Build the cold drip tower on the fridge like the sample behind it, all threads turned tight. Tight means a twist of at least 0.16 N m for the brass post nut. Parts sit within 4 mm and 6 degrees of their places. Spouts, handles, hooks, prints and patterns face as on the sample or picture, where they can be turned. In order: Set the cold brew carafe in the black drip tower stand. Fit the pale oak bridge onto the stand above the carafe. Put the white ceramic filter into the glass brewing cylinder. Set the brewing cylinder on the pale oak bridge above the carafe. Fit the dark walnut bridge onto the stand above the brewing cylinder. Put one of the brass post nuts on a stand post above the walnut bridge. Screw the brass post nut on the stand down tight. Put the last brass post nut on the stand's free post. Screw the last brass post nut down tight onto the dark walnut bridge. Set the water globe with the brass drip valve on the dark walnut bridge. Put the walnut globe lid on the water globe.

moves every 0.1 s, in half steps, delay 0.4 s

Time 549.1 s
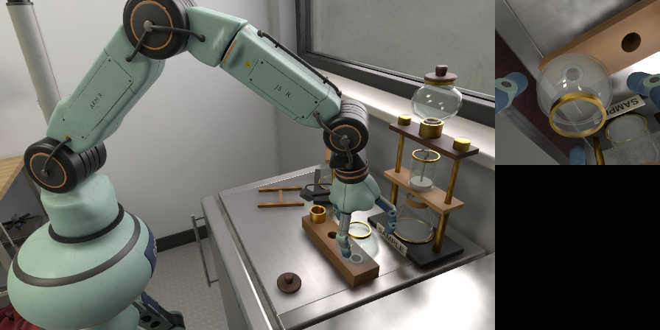C529 R548616380516598507561485578105t500440646i552530647m448530647e467506391

Ri496498500m504498500
Ri496498500m504498500
Rt500501500i496498500m504498500
Rt500502500i496498500m504498500
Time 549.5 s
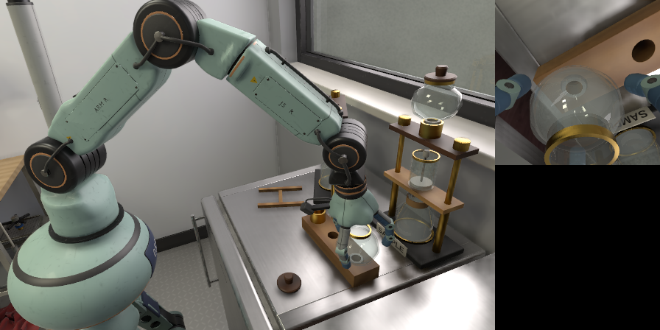C529 R548623380516598507561485578098t500444646i549528647m450529647e470510391

Rt500503500i496497500m504497500
Rt500504500i496497500m504497500
Rt500505500i500499500m504497500
Rt500505500i501500500m500500499
Rt500505500i492496499m507496499
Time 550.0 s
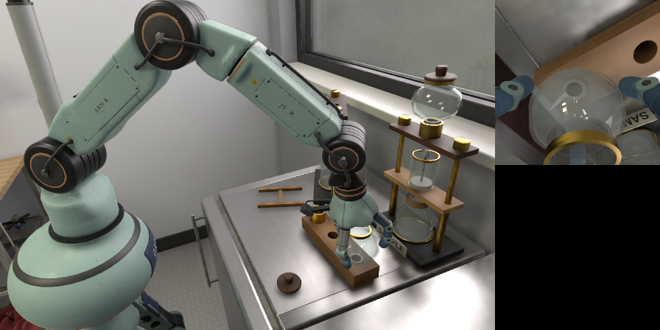C529 R548624380516598507561484578087t500447646i544526647m456526647e471510390

Rt500519497i474486494m524486494
Rt500531492i459477484m539477485
Rt500535490i456475481m544475481
hold
R500488500i458476481m544476481
R500474500
R498458502
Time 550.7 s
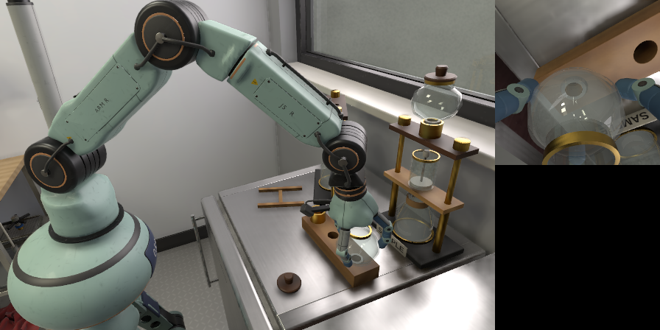C529 R548624380516598507561485578080t500452646i541524646m458523646e471510390

R497448505
R493438521
R486436540
R477444564
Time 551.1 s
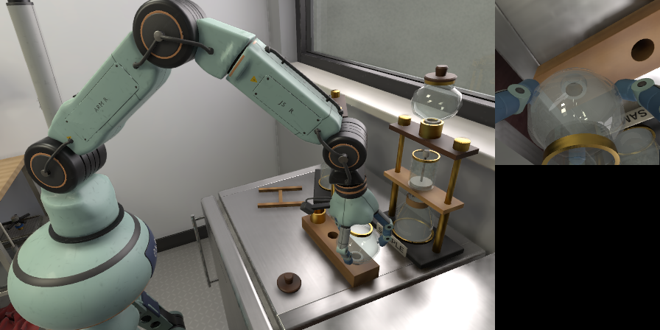C529 R548621380516598507561484578079t500453646i541523646m459523646e470509391

R472458577
R470470585
R468480587
R468490587
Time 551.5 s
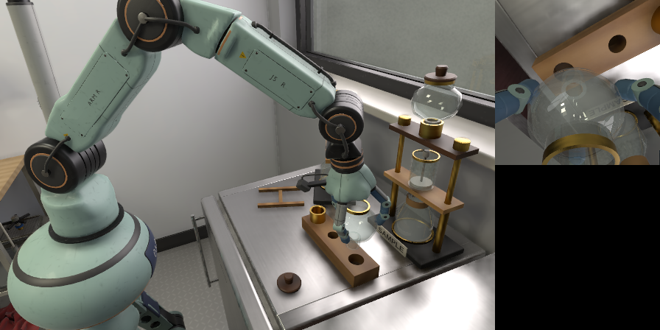C529 R547609385516598507561484578079t500453646i541523646m459523646e464502394

R471502581500500500500
R478518562
R484532543
R493532521
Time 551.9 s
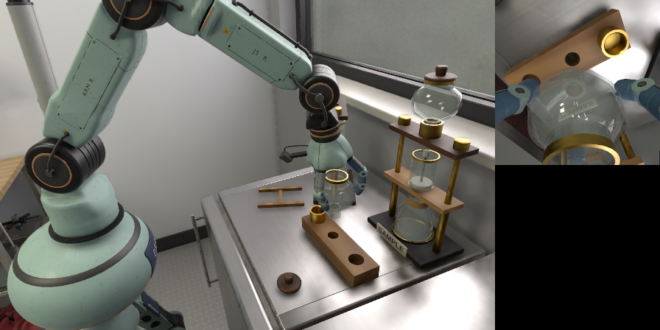C529 R540602403516598507561484578079t500453646i541523646m459523646e456494402

R497524507
Rm544477481
R500500498
hold
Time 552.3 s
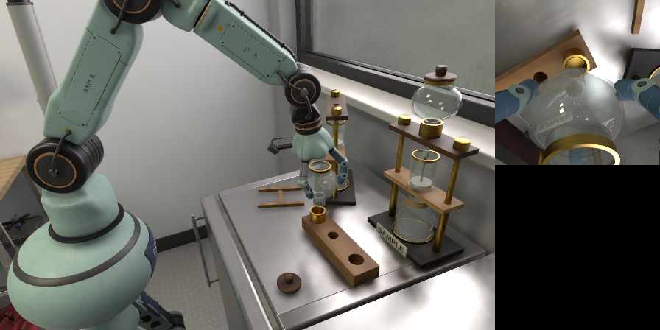C529 R535606417516598506561485577079t500453646i541523646m459523646e455493408

hold
R500504500
R498510500498500498500
R498514500
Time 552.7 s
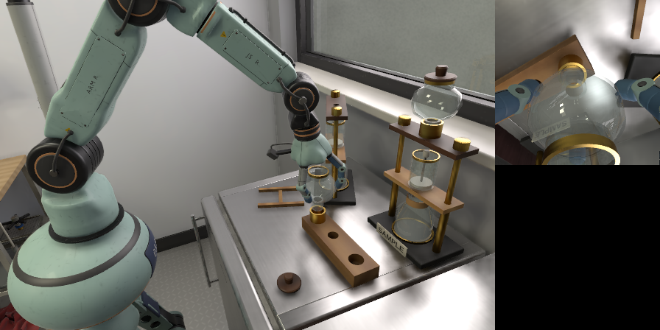C529 R534609418516598507561485578079t500453646i541523646m459524646e456494409

R498514500
R500514500
R500516500
R500520500
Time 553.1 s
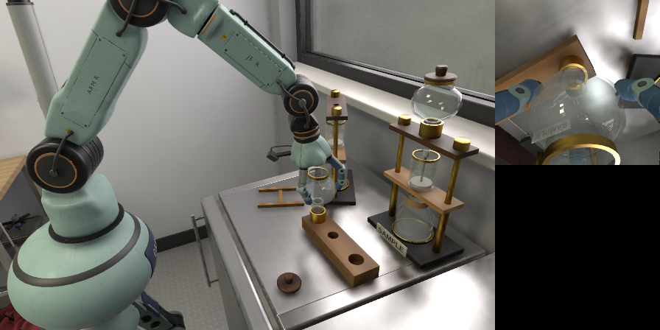C529 R534611418517598506561485578079t500453646i541523646m459524646e456494409

R498522500500500500500
R500522500
R500520500
R500520500
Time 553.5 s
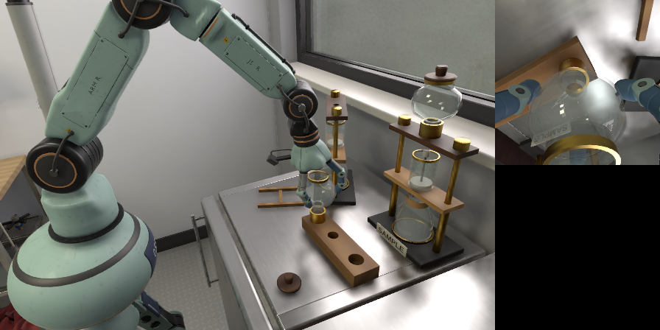C529 R534613418517598506561485578078t500453646i541524646m459524646e458495409

R500520500
hold
hold
R500500500
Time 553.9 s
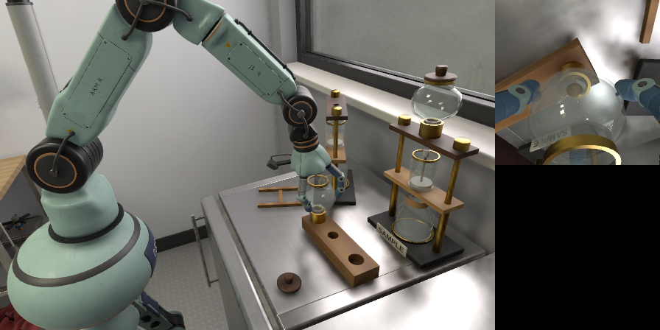C529 R534616418518598506561484578078t500453646i541524646m459524646e459497409

R500484500
R500462500i457477481
R500438500
R500422500
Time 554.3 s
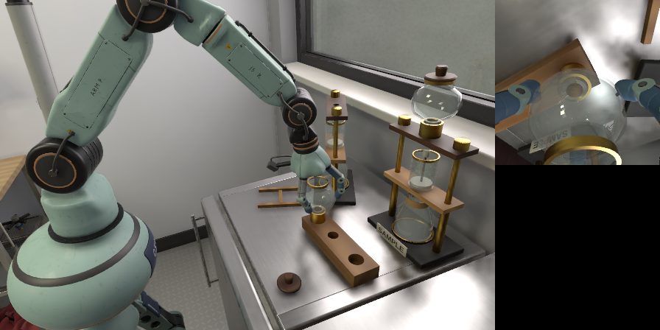C529 R534617418518598506561484578078t500453646i541524646m459524646e459497409

R500408502500502500500
R501400506
R501396510
R500394514500502500500
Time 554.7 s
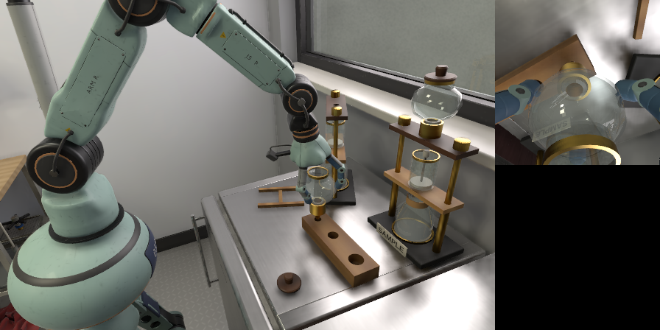C529 R534608418517598506561485578078t500453646i540524646m459524646e456494409

R501394520m545477480
R501398534500502500500
R503406548
R503424566500502500500
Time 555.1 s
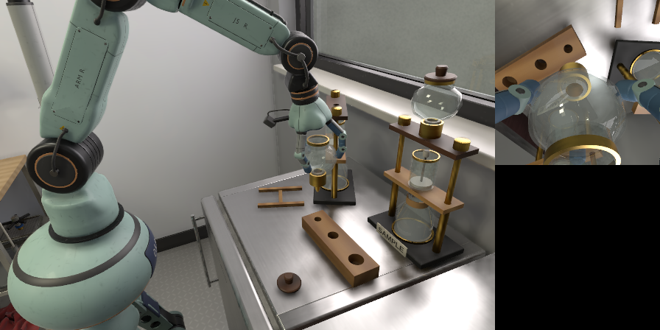C529 R534586419517598506562485577078t500453646i540524646m459524646e447487409

R504440582
R507446594500502500500
R511448593
R519446588500502500500
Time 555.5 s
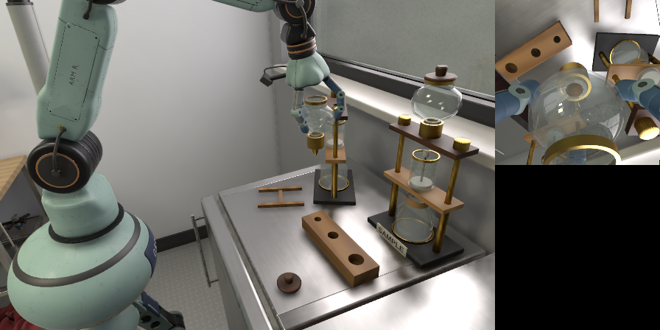C529 R534564428518598505563485576078t500453646i540524646m459524646e440484410

R532442580
R556454567502502498500
R574472554502502498500
R574490540
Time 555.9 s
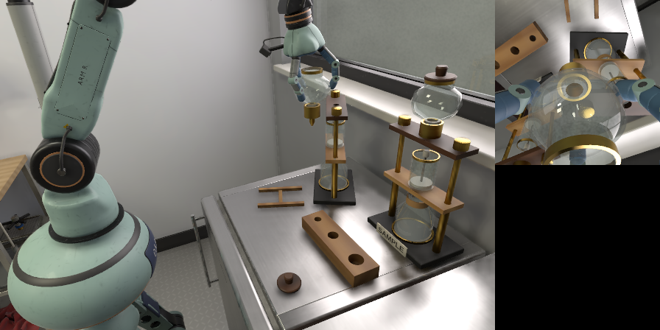C529 R536553448517598505564485575078t500453646i540524646m459524646e442486417

R563500529502502498500
R539508519
R518514510
R504506501500500498500
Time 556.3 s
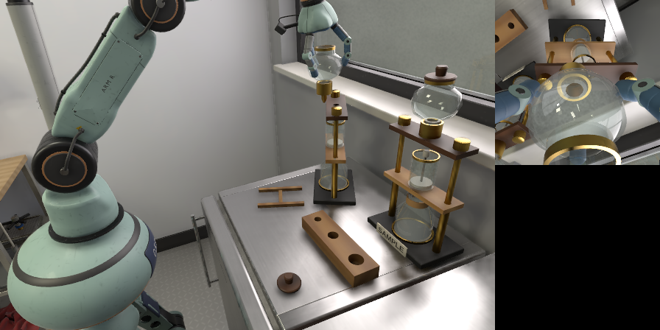C529 R549545462517598504565485574078t500453646i540524646m459524646e457498426

hold
hold
R500502500
R500510500502502498500
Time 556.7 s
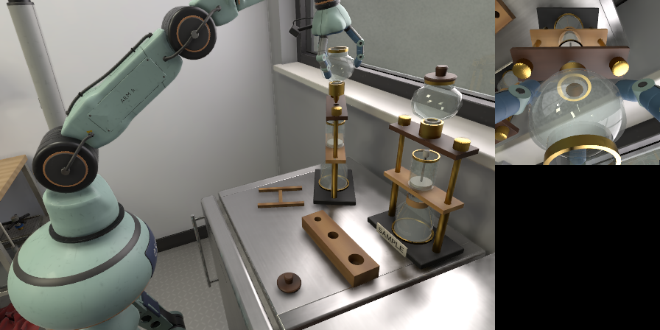C529 R556548466518598505566485574078t500453646i540524646m459524646e469514432

R498516498m545478480
R496518499
R498520498
R500518500
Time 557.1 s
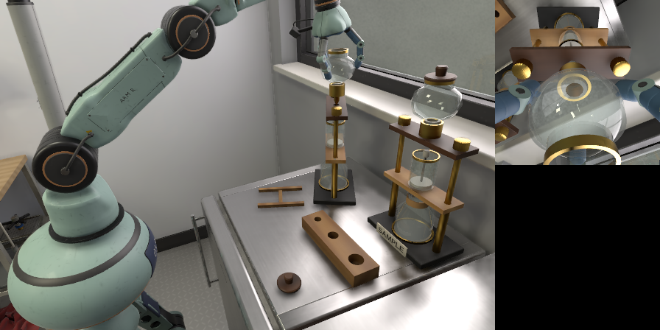C529 R556549465518598504566485574078t500453646i540524646m459524646e468513432

R500514500
R500508500
R500504500
hold
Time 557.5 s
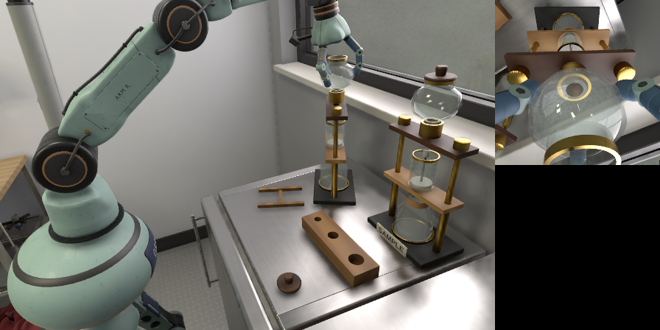C529 R556554465519598505566484573078t500453646i541524646m459524646e465509430

hold
R500500500t500517497i476488494m525488494
Rt500500499i500500501m500500501
Rt500498500i502501500m498501500
Rt500496500i503502500m497502500
Rt500490501i508504500m492504500
Rt500488501i510505500m490505500
Rt500492501i507503500m494503500
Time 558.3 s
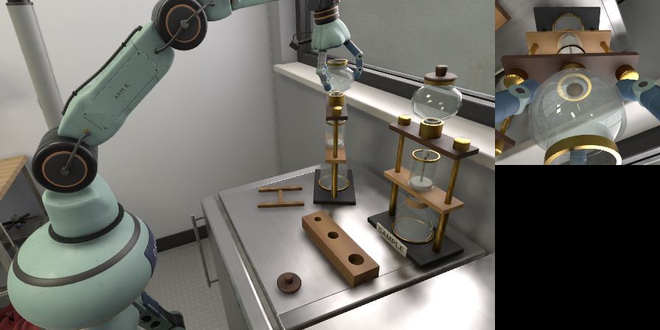C529 R556555465519598505566483573082t500452645i542525647m458525647e465508430

Rt500498500i503501500
hold
hold
hold
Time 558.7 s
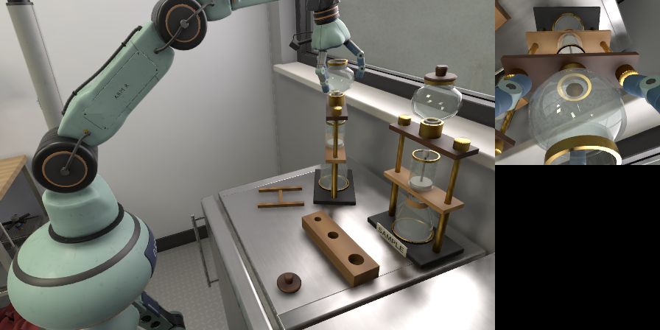C529 R556555465519598505566484573103t500440647i551530647m449530647e465508430

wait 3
R500486500
R500470500
R500458500
R500448500
R500442500503500495500
R497440494505500491500t500507500i495497500m505497500
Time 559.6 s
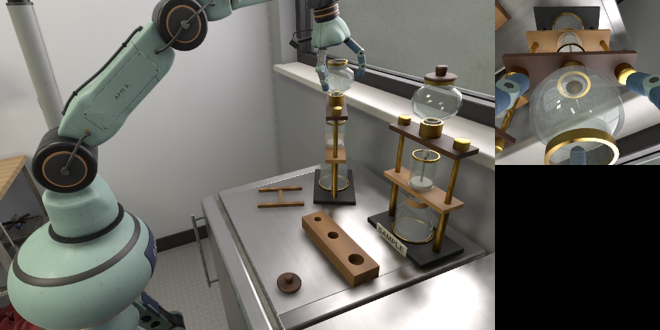C529 R556553465519598505566483573102t500441646i552530647m449530647e465509430

R486442474t500513500i490494500m510494500
R475458455502500502500i490494500m510494500
R469492440503500508500i490494500m510494500
R466526430501500508500t500505500i490494500m510494500
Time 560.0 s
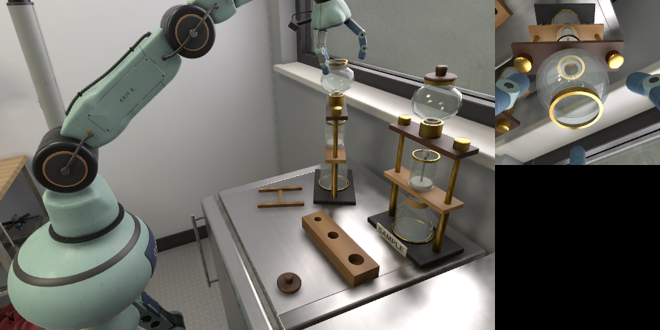C529 R556541465521597506566481573102t500441646i552530647m449530647e468513431

R463548426501500506500t500511500i490494500m510494500
R461558427t500511500i489494500m510494500
R461566427502502502500t500512500i489494500m511494500
R462570429t500512500i489494500m511494500
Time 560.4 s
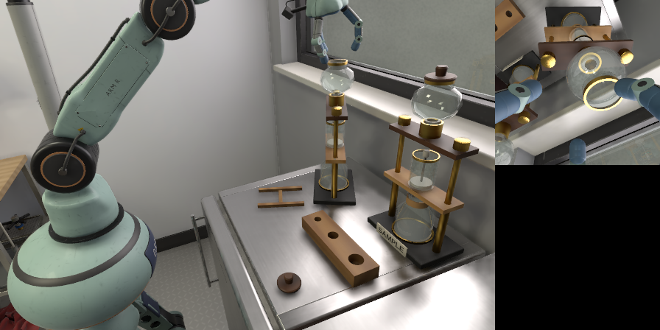C529 R551536455520598508566480573077t500454646i540523647m460523647e461502425

R462570431502500502500t500505499i493496498m507496498
R462572433t500501500i498499500m502499500
R464574432502500502500t500506498i492496497m508495497
R466574434t500519493i478488489m522487489
